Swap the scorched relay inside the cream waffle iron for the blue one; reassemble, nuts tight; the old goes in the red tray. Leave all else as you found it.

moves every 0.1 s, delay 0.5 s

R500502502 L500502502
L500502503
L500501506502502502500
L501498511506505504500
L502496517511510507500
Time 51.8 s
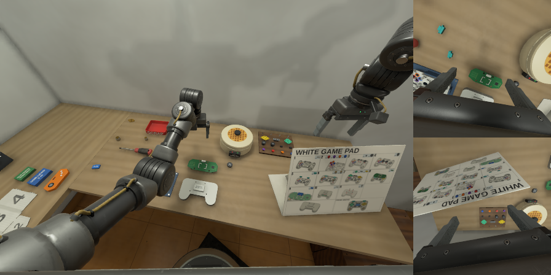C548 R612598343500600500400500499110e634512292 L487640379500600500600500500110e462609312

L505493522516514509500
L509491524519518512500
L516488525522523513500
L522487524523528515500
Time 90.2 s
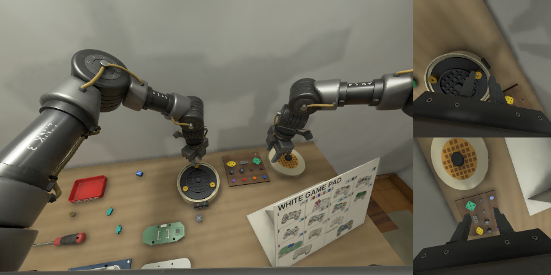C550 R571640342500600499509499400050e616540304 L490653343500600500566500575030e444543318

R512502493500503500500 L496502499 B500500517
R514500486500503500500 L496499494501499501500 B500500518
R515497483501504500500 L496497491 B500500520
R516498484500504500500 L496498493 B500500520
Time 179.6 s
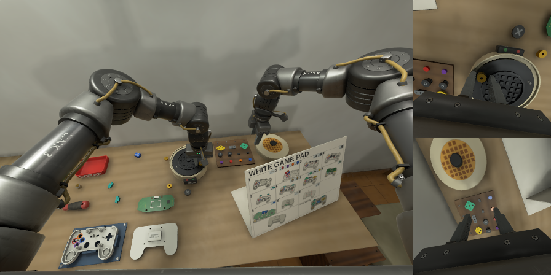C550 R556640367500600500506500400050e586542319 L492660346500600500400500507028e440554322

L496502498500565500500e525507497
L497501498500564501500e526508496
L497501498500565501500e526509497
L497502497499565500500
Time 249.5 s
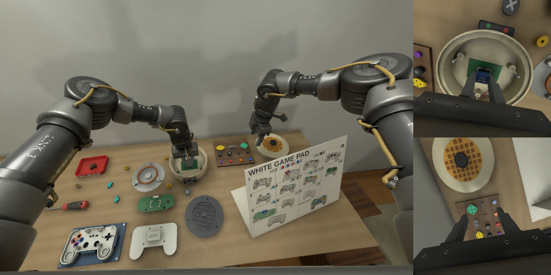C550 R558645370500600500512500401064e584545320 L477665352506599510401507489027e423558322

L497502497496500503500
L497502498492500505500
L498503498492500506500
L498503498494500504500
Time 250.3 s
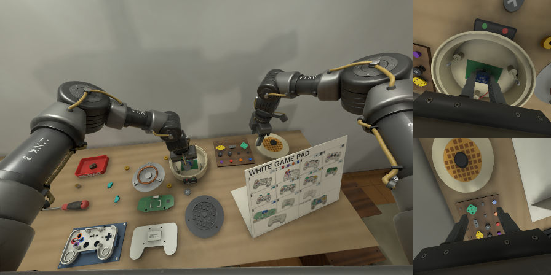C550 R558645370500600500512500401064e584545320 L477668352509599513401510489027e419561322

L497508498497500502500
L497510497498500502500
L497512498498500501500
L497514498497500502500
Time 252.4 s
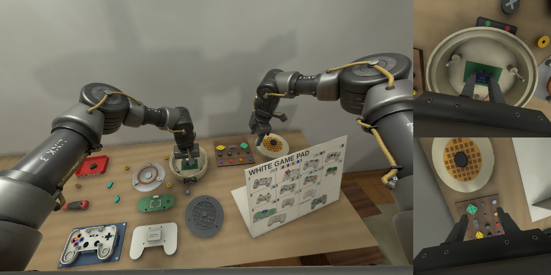C550 R558645370500600500512500401064e584545320 L477669353500600500401500489027e430562322

hold
L497499497
hold
hold
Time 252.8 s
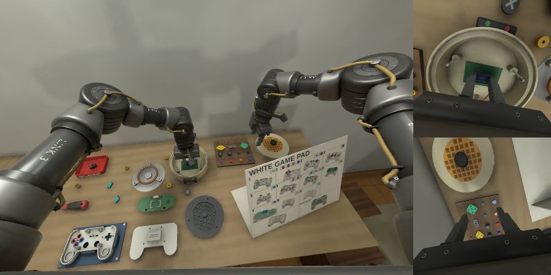C550 R558645370500600500512500401064e584545320 L477669352500600500401500489027e429562322

hold
L497501497500500500511
L497502497
L497502497
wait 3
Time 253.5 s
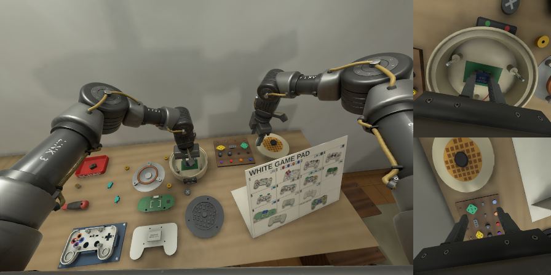C550 R558645370500600500512500401064e584545320 L477669352500600500401500489027e430562322

hold
R498501496
hold
L497502497
hold
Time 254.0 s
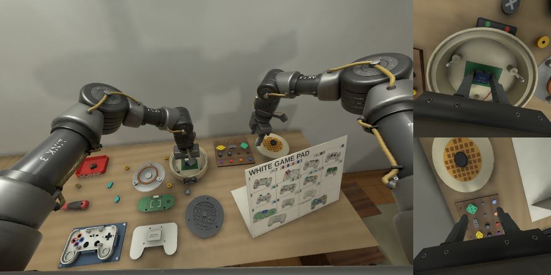C550 R558645370500600500512500401064e584545320 L477669353500600500401500489038e429562322

hold
hold
L497501498
L497500497
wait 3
L497497498
L497493498
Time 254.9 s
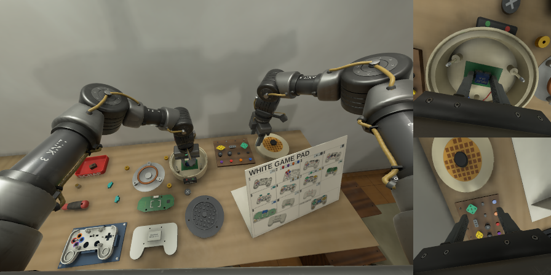C550 R558645370500600500512500401064e584545320 L477670352500600500401500489038e429563322

L497487498
L496483497500499501500
L493476497500495501500
L488471495500490500506
L475475492500478500500e497487501
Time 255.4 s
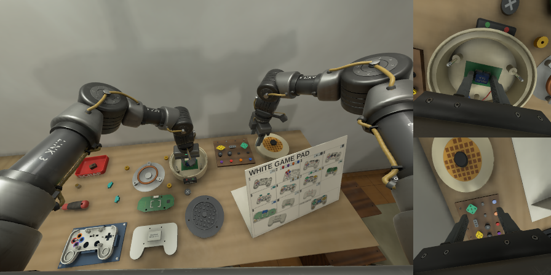C550 R558645370500600500512500401064e584545320 L477668352500600500401500489038e429562322

L464484489499466500500e488495500
L455494487499456500500e481503498
L451498486499451500500
L450501485500450501500
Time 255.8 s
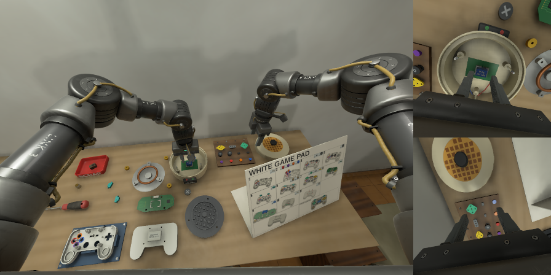C550 R558645370500600500512500401064e584545320 L476660352500600501401500485038e427557322

L451502486500450501500
L452502486500450500500
L453502486500450500500
L455505486499454500500e483508492
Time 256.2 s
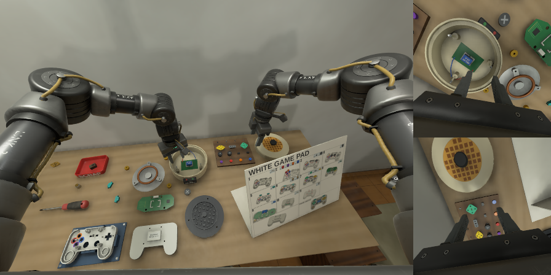C550 R558645370500600500512500401064e584545320 L462653349500600500420500440044e412552321

L460510488499459500500e491508495
L469519491500468500500
L477525493500477500500
L487527496500487500500
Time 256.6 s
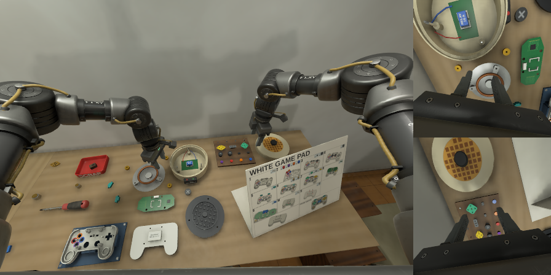C550 R558645370500600500512500401064e585545320 L444653344500600500478500403044e393556315

L494523498
L498515499
L499507499500500500500
L499501499
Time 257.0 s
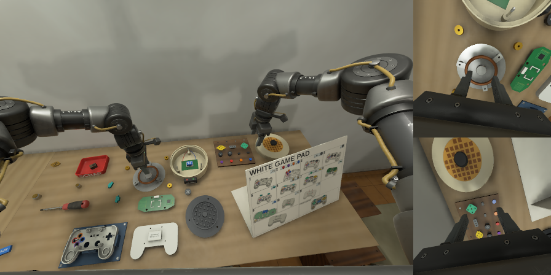C550 R559645370500600500512500401064e585545320 L430659340500600500530500405044e380561308

L498500498
hold
hold
L499509499
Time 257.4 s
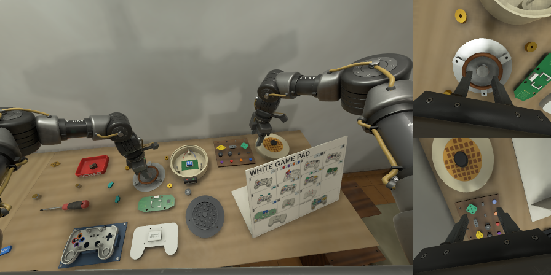C550 R559645370500600500512500401064e585545320 L428666339500600499537499407044e379567306

L499516499
L499521498500501500500
L499519499
L499513499501501500500
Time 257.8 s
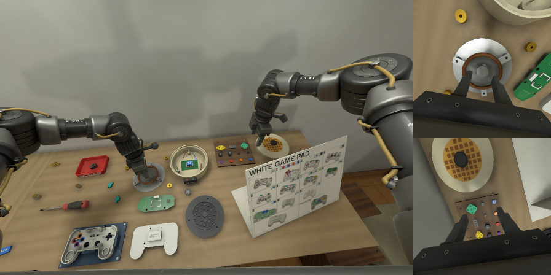C550 R559645370500600500512500401064e585545320 L428666339500600499538499407044e379567306

L499507498501501500460
L499503498501500500460
L498502498500499500460
L498501499500499500467
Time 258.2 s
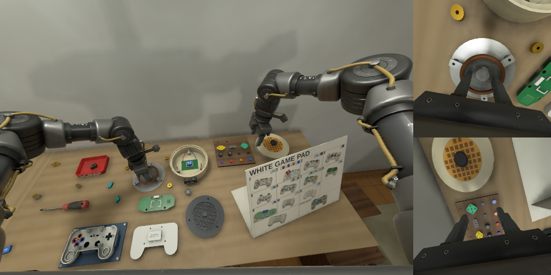C550 R559645370500600500512500401064e585545320 L428672339500600499537499407044e380570307

hold
hold
hold
hold
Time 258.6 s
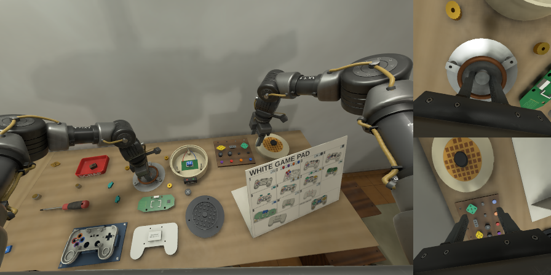C550 R559645370500600500512500401064e585545320 L428674339500600500537500407033e380572306

L499493499
L499484499
L498474499
L498470498e516478514
L499467499
L500468499
L506471501
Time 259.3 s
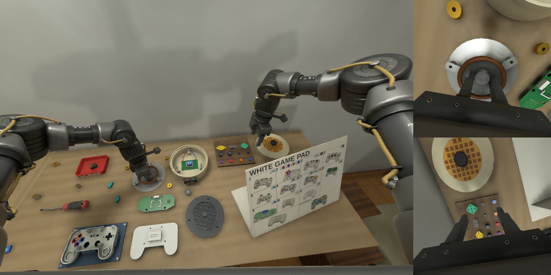C550 R559645370500600500512500401064e585545320 L428673339500600500537500407032e380572306

L514476503
L526484506
L535492510
L545498512
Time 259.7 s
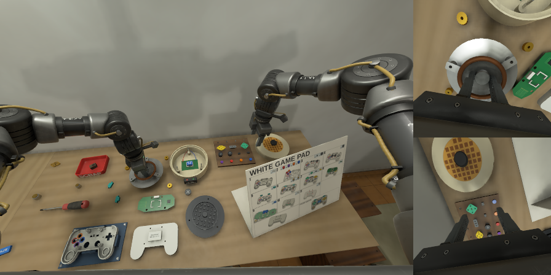C550 R559645370500600500512500401064e585545320 L428662339500600500537500407032e378564306

L549500513500501500500
L552501513e574500528
L550501512e577492525
L544500511e574491520
